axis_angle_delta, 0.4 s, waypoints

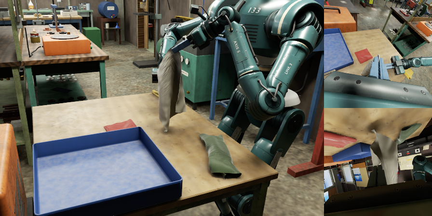R 409 -77 148, 39 86 -32, -91 41 0, 2. L 412 21 327, 58 -60 -55, -65 -75 12, 2. Base. Camera 873 958 518, -37 -85 -37, -92 40 2

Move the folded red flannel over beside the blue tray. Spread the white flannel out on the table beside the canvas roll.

right position: -5.2 -5.5 8.2; rotation: -0.74 0.23 0.64 19.7; gripper: 0.3
left position: -5.1 2.5 -0.9; rotation: -0.36 -0.24 -0.90 24.4; gripper: 0.3
base: 0.0 0.0 0.0
